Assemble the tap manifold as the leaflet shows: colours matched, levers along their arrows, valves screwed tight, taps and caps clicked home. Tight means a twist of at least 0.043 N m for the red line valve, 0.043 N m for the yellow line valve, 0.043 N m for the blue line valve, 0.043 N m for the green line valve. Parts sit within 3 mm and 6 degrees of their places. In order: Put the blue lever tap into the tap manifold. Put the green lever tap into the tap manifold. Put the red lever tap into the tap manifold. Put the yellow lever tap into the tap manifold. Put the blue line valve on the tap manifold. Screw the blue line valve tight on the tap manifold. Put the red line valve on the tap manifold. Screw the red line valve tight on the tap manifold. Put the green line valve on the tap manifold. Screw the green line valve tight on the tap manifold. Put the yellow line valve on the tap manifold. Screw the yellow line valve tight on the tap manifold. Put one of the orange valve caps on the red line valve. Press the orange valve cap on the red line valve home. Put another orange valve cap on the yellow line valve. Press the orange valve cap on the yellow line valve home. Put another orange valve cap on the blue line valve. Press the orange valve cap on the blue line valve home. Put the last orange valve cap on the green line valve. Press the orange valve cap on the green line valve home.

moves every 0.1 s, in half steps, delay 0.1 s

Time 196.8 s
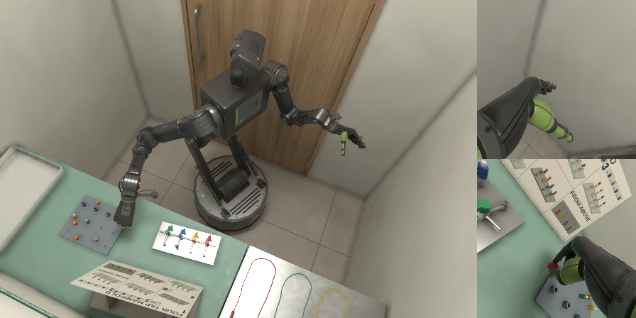C560 R390872382477597503485499401002t516535624i516560626m507544568r490541559l478540554e406845478 L645840460533549419410492458096t515512623i521394624m504394625r487393622l472396602e582873533

R476498489507520530500
R476500489507520530500
R478502489509520528500
R478502489509520528500
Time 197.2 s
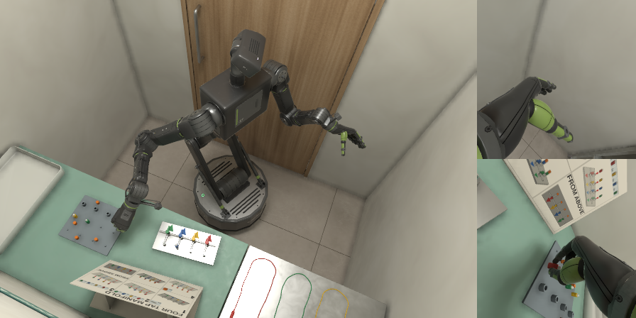C560 R384872380457590512470498405002t516535624i516560626m507544568r490541559l478540554e405844472 L645840460533549419410492458096t515512623i521394624m504394625r487393622l472396602e582873533

R476502487511522528500
R476504487511520528500
R476508487513520528500
R478510489513520526500
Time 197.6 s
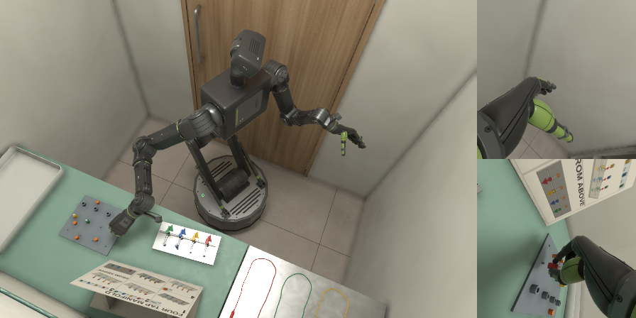C560 R378872378442577526456498410002t516535624i516560626m507544568r490541559l478540554e404843462 L645841460533549419410492458096t515512623i521394624m504394625r487393622l472396602e582873533

R482514491513520524500t502504499r500500501l501500501
R486516494513518522500
R492510496510510514500
R498502498504504506500
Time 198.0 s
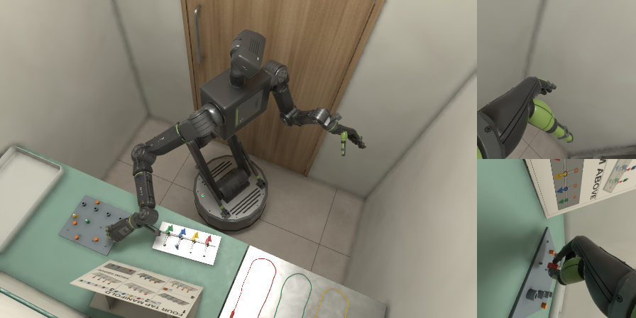C560 R373875376435564541445497416002t517535625i516560626m507544568r490541560l478540555e405841451 L645841460533549420410492458096t515512623i521394624m504394625r487393622l472396602e582873533

hold
Rt499504499
R502498502
hold
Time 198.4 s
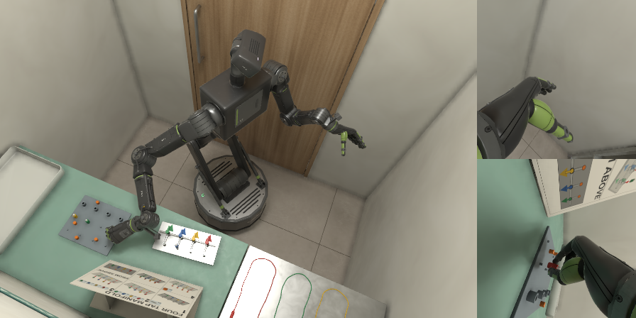C560 R372876376433559545443497418002t517535625i516560626m507544568r490541560l479540555e405841449 L645841460533549419410492458096t515512623i521394624m504394625r487393622l472396602e582873533

hold
hold
R500500502504500500500
R498504502508500500500
